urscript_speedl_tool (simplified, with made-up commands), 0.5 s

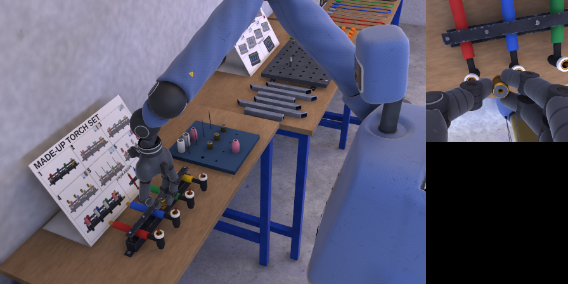R -190 859 939, 2 100 4, 63 -4 77, 7, tips 0 -16 176, 15 14 178, -15 15 178. Base. Camera 998, -3 58 81, 100 5 0

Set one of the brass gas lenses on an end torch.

speedl(in_tool([-0.034, -0.080, 0.043, 0.00, 0.00, -0.39]), a=5)
rq_move(255)
set_thumb([0.000, 0.000, 0.000])
set_index([0.000, 0.000, 0.000])
set_middle([0.000, 0.000, 0.000])
set_base([0.000, 0.000, 0.000])
